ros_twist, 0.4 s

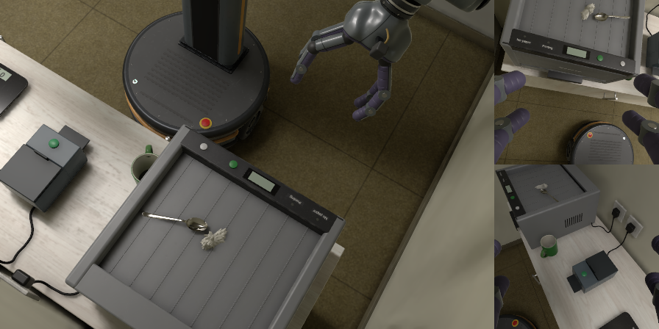R 588 -48 530, 38 69 -61, 88 -47 3, 151, tips 22 -87 176, 22 87 176, -22 87 176, -22 -87 176. L 416 601 460, 50 -16 -85, 13 -96 26, 111, tips 22 68 176, 22 -62 176, -22 -62 176, -22 62 176. Camera 935 681 1273, -35 -15 -92, -53 85 6

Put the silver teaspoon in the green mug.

right_twist: {linear: {x: 0.000, y: 0.000, z: 0.000}, angular: {x: 0.00, y: 0.00, z: 0.00}}
right_gripper: {position: 0.151}
right_thumb: {thumb_x: 0.000, thumb_y: 0.000, thumb_z: 0.000}
right_index: {index_x: 0.000, index_y: 0.000, index_z: 0.000}
right_middle: {middle_x: 0.000, middle_y: 0.000, middle_z: 0.000}
right_ring: {ring_x: 0.000, ring_y: 0.000, ring_z: 0.000}
left_twist: {linear: {x: 0.110, y: -0.063, z: -0.066}, angular: {x: 0.20, y: -0.11, z: -0.65}}
left_gripper: {position: 0.080}
left_thumb: {thumb_x: 0.000, thumb_y: -0.029, thumb_z: -0.003}
left_index: {index_x: 0.000, index_y: 0.036, index_z: -0.010}
left_middle: {middle_x: 0.000, middle_y: 0.036, middle_z: -0.010}
left_ring: {ring_x: 0.000, ring_y: -0.036, ring_z: -0.010}
